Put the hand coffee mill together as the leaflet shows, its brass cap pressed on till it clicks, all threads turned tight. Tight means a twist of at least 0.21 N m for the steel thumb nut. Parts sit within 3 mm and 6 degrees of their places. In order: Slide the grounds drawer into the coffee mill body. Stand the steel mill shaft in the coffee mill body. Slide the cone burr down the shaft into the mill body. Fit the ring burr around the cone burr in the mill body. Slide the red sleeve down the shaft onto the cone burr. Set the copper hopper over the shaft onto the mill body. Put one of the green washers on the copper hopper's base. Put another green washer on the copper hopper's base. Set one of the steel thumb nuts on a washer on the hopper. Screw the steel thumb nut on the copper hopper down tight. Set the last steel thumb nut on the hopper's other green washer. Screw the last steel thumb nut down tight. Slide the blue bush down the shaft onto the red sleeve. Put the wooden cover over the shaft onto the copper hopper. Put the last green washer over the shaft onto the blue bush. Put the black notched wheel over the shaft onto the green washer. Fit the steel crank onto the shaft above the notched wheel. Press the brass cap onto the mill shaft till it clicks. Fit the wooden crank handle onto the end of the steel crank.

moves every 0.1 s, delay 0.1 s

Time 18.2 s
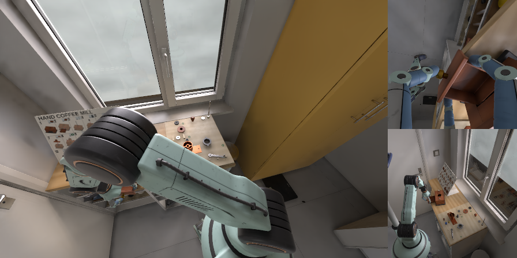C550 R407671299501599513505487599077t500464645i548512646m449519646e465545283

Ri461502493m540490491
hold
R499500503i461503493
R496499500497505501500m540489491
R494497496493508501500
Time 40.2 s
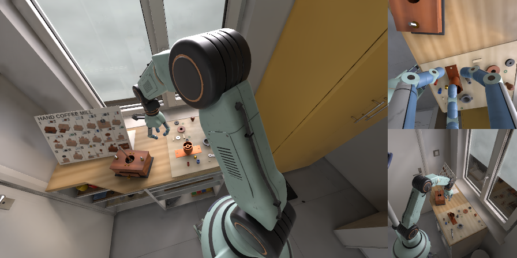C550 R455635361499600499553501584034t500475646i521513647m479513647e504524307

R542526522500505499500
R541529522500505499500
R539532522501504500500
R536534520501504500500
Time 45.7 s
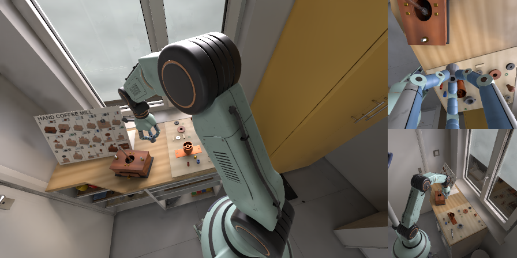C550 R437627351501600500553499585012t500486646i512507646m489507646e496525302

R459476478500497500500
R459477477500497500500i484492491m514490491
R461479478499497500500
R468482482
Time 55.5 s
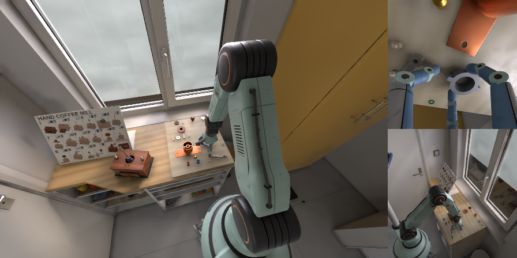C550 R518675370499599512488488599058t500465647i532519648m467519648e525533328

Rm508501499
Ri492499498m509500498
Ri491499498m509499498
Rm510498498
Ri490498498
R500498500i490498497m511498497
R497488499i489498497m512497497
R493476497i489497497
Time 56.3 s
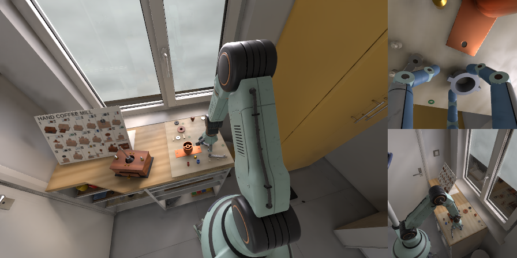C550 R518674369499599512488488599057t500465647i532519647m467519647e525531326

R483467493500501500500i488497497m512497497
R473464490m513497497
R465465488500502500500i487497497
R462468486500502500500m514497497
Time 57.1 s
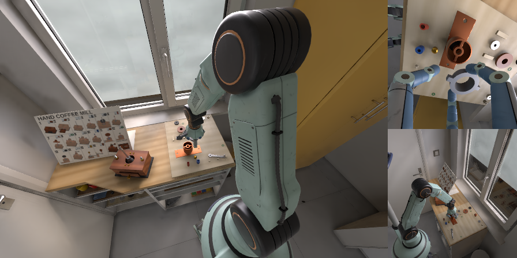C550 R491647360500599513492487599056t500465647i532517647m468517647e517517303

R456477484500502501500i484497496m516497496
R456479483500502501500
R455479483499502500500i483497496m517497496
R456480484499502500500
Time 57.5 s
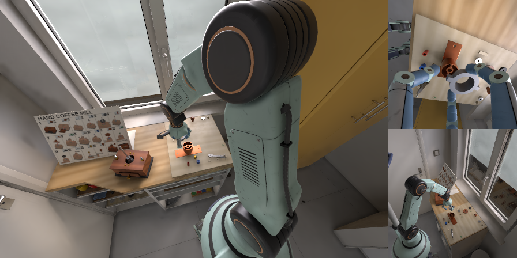C550 R472637352500599513496487599055t500465647i532517647m468517647e513515296

R455480484500502501500m518497495
R455481484500502501500i482497495
R455482484499502500500m519497495
R455484483499502500500i481497495
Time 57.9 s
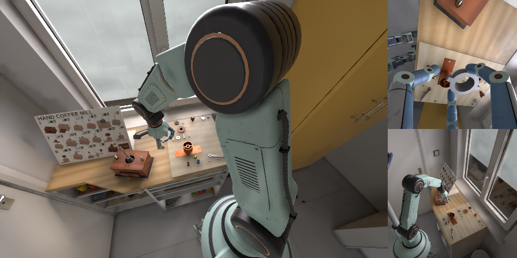C550 R452628345500599512499488599055t500465647i532517647m468517647e507516293

R453484483500502501500
R453484483500502501500i480497495m520497495
R454486483500503500500
R453487483i479497494m521497494
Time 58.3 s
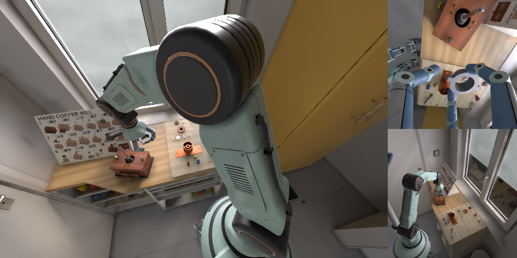C550 R432621337501599512502488599055t500465647i532517647m468517647e497520292

R454490483500502501500
R455493483500502501500
R466499487500502501500i478497494m522497494
R478504492
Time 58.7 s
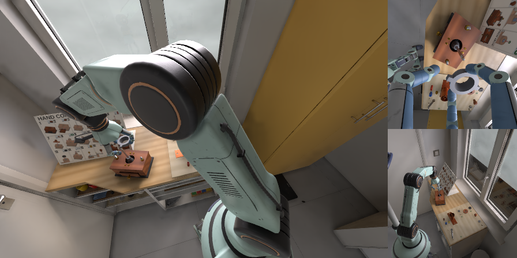C550 R412617330501599512506488599055t500465647i532517647m468517647e486526291

R489503496i477497494
Ri477497493m523497493
R500500500500500500500
Ri476497493
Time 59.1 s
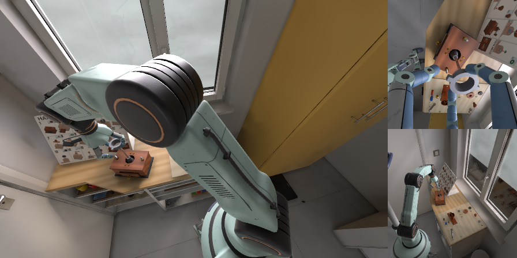C550 R408618328501599512507488599055t500465647i532517647m469517647e484528291

hold
R501502501m524498493
R500510501503500500500i475496492m524498492
R499519501506500500500m525498492
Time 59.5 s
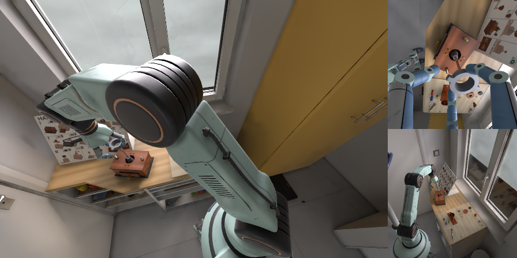C550 R408619328501599512507488599055t500465647i532517647m469517647e483528291

R499528500505500500500i474496492m525497492
R499532500
R500534500
R501535500i473496492m526497492
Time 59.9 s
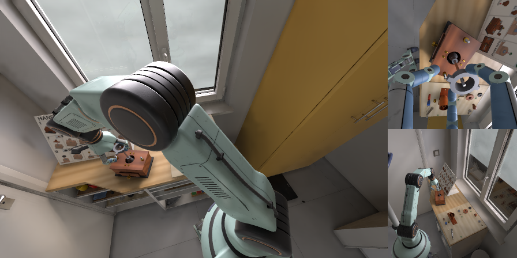C550 R407632329501598518507482598055t500465647i532517647m469517647e479532291

R501535500i473496491
R500534500m526497491
R500529500i472496491
R500522500m527497491
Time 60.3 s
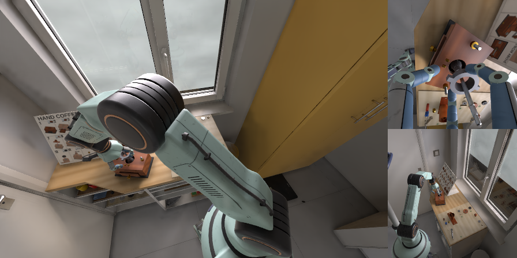C550 R408647329501598518507482598055t500465647i532517647m469517647e475538293

R500511500
Ri471496490
hold
Rm528497491
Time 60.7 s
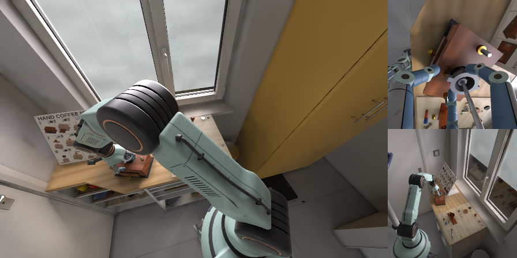C550 R408651329501598518507482598055t500465647i532517647m469517647e473539294

R500500500500501500500i470496489m528497490
R500503499500502500500
R500506499500502500500m529496490
R500508499i470496489
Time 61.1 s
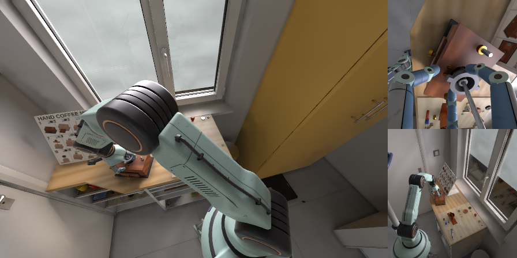C550 R408653328501598518509482598055t500465647i531517647m469517647e473540294

R500508499i469496489
R500505500
R500502500m530496489
Rt500501499i469495488
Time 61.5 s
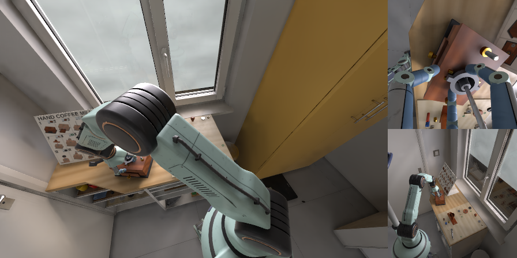C550 R407655328501598517509483598055t500465647i531518647m469517647e472541294

Ri468495488
Rt500495500i473499490m525500491
Rt500480499i484506494m515507494
R500500499t500478499i487507495m512508495
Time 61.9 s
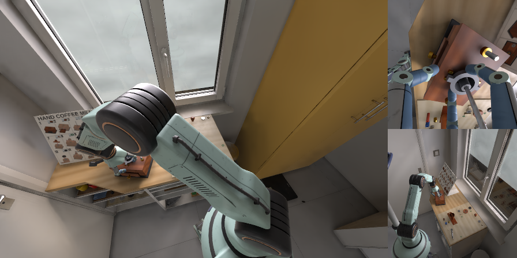C550 R408655328501598517509483598062t500458647i531519646m468520646e472541294

R500500498t500488500i490507496m511507496
R500500499t500499500i492506497m508506497
R500500500t500503501i494506498m507506498
R500500500i496506499m505506499
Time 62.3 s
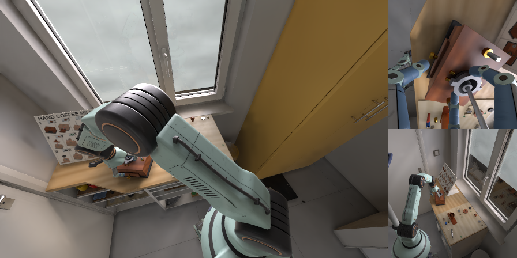C550 R407655327501598518509482598075t500447646i532526644m467526644e472541294

R500500499i499504500m503506500
Ri501503501m501505501
R500501499i503502501m499504501
Ri505502501m497503501
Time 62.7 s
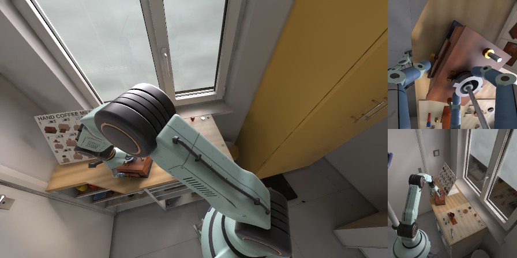C550 R407655327501598518509482598080t500448647i534529645m466531645e472540293

R500500499i506501501m496501501
R500500498500501500500i508498501m493497501
Ri507497501m492495501
R500500500i505497500m493495500
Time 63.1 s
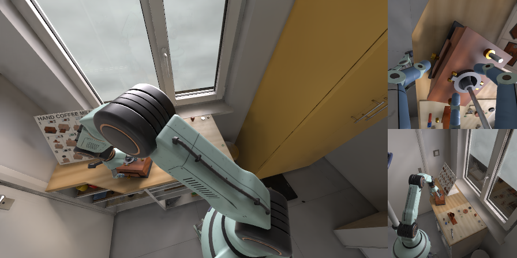C550 R407655326501598518510482598086t500448647i543528647m459529647e472540293

hold
hold
R500488500t500506500i495497500m505496500
R500475500t500512500i490494500m510494500
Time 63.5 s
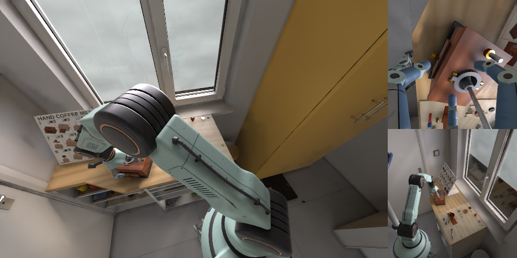C550 R408653326502598518510482598086t500449647i544526646m456525647e473540293

R500462500t500512500i490494500m510494500
R501453500t500512500i490494500m510494500
R504449500t500513500i490494500m510494500
R508450501t500513500i490494500m511494500
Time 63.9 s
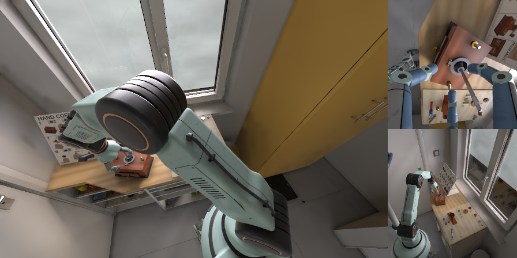C550 R408634326501598518510482598055t500465647i531518647m469518647e480531290

R518454503499500500500t500511500i490494500m511494500
R530463505498500500500i496497500m505498500
R540479506497500500500i496497500m505497500
R547495507496500499500t500503499i497498499m503498499
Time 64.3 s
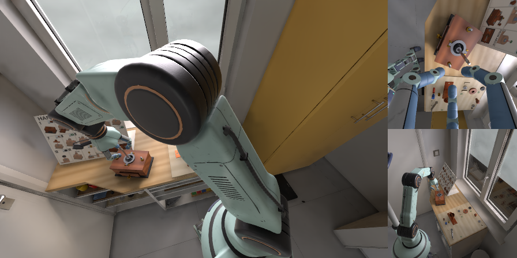C550 R420618328500599515510485598035t500476647i523513647m478513647e493521288

R550509507496500499500t500508497i490495496m510494496
R548518507497500500500t500501500i498499500m501499500
R546523507497500500500t500498501
R545526506497500499500
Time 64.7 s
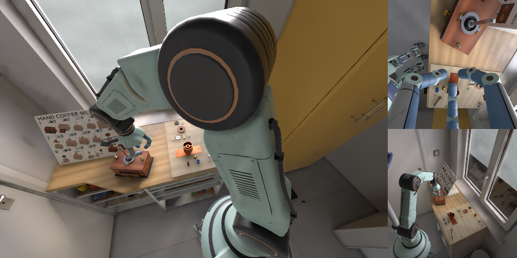C550 R442625331500599510510490599026t500479646i519511646m482510646e505515288

R543529506497500499500
R541530506497500500500t500499500
R541532506497500500500
R540533506497500500500
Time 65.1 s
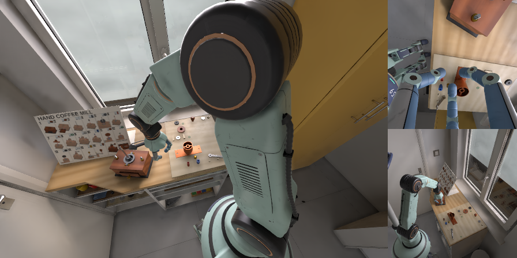C550 R460638334500600506509494599029t500477647i520511646m481511646e509515292

R539533506
R539534505498500500500
R538535505497500500500
R536535506
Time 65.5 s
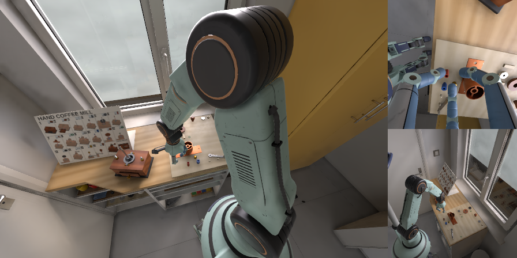C550 R477654336500600502509499600030t500477647i520511646m481511646e510518300

R529529504499500499500
R521521502499500499500
R512511501
hold
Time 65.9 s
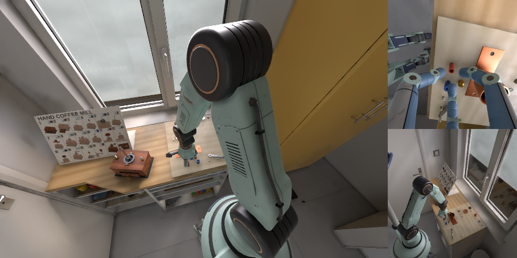C550 R487663337500600500509500600030t500477647i520511646m481511646e509522308

R500500500
hold
hold
hold
R500511499
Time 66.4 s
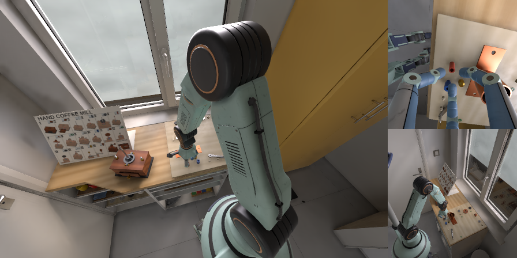C550 R487663337500600500509500600030t500477647i520511646m481511646e509522308

R500521499
R500521500
R500514500
R500507499
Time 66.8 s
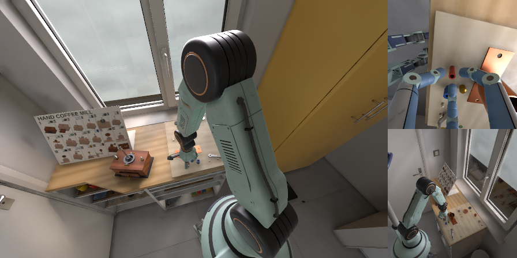C550 R487671337501600500509500600030t500477647i520511646m481511646e505527313

hold
R500500500
hold
Rt500505500i496498500m504498500
hold
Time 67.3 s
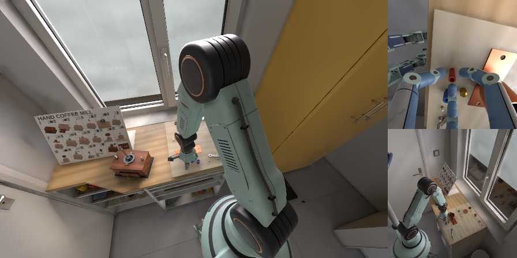C550 R487672337500600500509500600029t500477647i520511646m481511646e505527313

Rt500505500i496498500m504498500
Rt500505500i496498500m504498500
Rt500505500i496498500m504498500
Rt500505500i496498500m504498500
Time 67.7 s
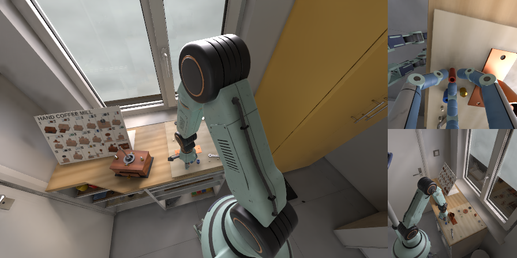C550 R487672337500600500509500600017t500484647i515509647m485508647e505527313

Rt500505500i496497500m504497500
Rt500505500i496497500m504497500
Rt500502498i497498498m503498498
Rt500506496i492495495m508495495
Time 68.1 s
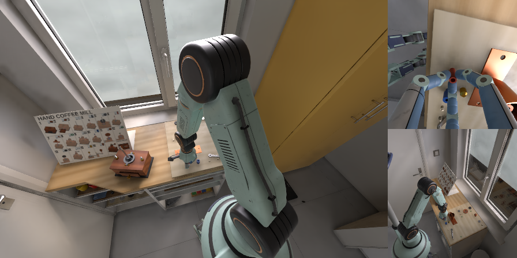C550 R487672337500600500509500600011t500488648i512507647m488507648e505527313

Rt500510494i487493492m513493492
Rt500511494i487493492m513493492
Rt500510495
hold
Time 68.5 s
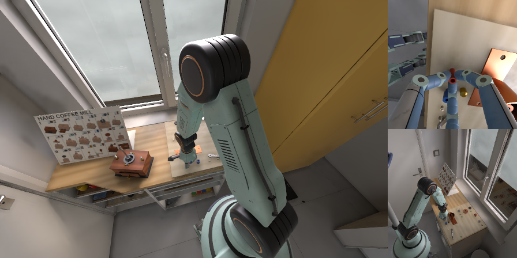C550 R487672337500600500509500600008t500489646i511507646m489506646e505527313

Rm513492492
hold
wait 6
R500489500
R498478500
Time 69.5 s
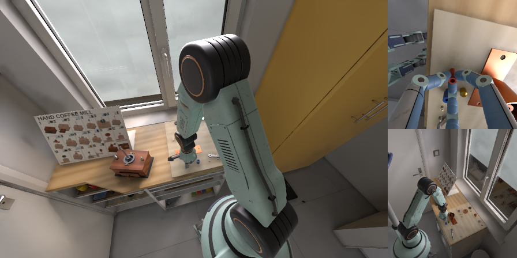C550 R487671337501600500509500600008t500489646i511507646m489506646e506526312

R488470500
R477465500
R468463499
R461462499i489493493
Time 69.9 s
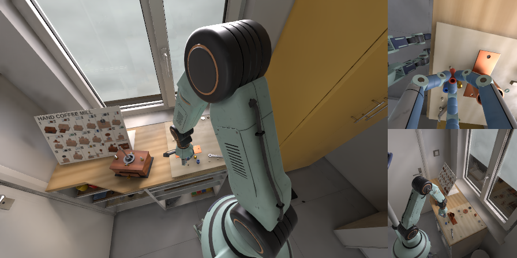C550 R480657337500600501509499600008t500489646i511507646m489506646e509519302

R459463500
R458464500
R458466499
R457466499
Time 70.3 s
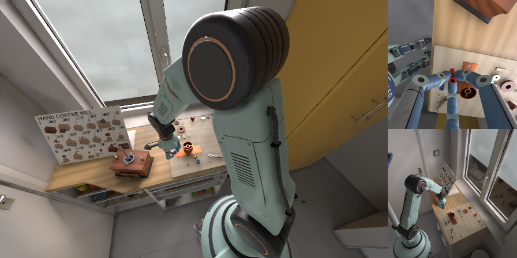C550 R462641336501600500509499600008t500489646i511506646m489506646e507516295

R456467500
R455468500
R454469500
R455471499
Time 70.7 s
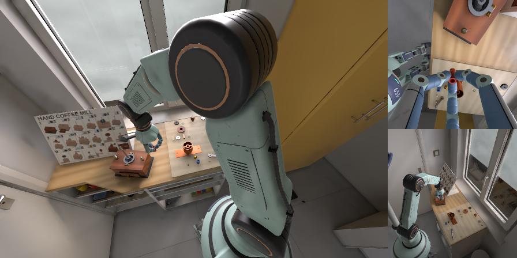C550 R443626336501600500509500600008t500489646i511506646m489506646e502518294

R453471499
R452473499
R452479499
R453484500
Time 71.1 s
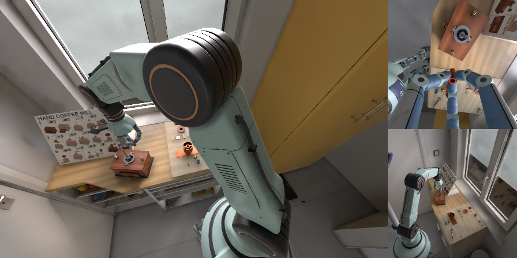C550 R422613335501600500509500600008t500489646i511506646m489506646e491525295

R465497500
R479509500
R491509500
hold
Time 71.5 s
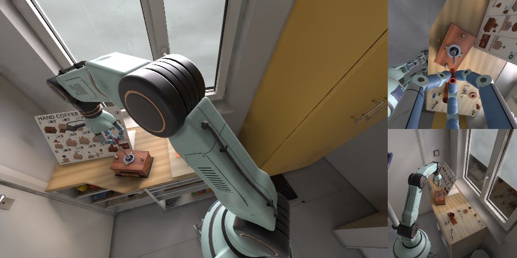C550 R409613335501600500509500600008t500489646i511506646m489506646e484531297

hold
hold
R500510501500500498500
R500520501500501497500
